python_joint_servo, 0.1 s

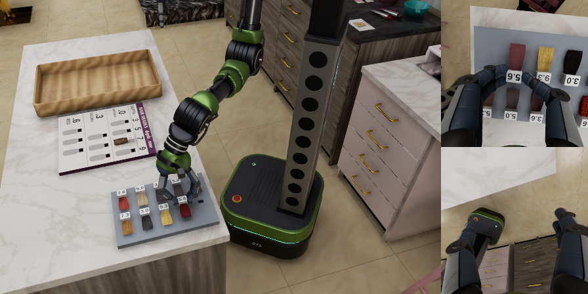R joints 2 39 51 36 -108 65, 663 -178 98, 2 1 -100, 47 -88 0, 126, tips 0 -75 146, 12 74 147, -12 74 147. L joints 87 7 90 19 -62 122, 104 738 45, -23 20 -95, 77 64 -5, 21, tips 0 19 144, 12 -19 146, -12 -20 146. Torso joints 771. Base. Camera -258 1334 845, 29 -69 -67, -92 -38 0
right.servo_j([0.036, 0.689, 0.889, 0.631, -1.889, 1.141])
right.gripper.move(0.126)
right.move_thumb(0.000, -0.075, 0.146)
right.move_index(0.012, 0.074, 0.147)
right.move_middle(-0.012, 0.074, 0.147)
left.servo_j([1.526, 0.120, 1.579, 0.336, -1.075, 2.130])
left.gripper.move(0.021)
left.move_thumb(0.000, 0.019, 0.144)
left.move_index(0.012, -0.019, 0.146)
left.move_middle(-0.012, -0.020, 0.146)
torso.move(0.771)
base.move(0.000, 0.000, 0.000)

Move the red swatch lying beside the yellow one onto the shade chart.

left.servo_j([1.528, 0.123, 1.631, 0.328, -1.126, 2.149])
left.gripper.move(0.006)
left.move_thumb(0.000, 0.012, 0.142)
left.move_index(0.012, -0.013, 0.144)
left.move_middle(-0.012, -0.013, 0.144)
